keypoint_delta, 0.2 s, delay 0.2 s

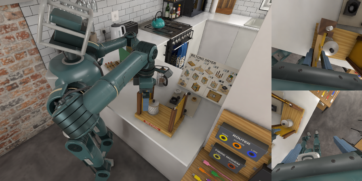R 34 461 495, 0 100 0, 4 0 -100, 110. L 67 717 826, 0 100 1, 80 1 -60, 26. Base. Camera 899, 0 65 76, 100 0 0

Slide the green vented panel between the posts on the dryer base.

L499439503 B500500500
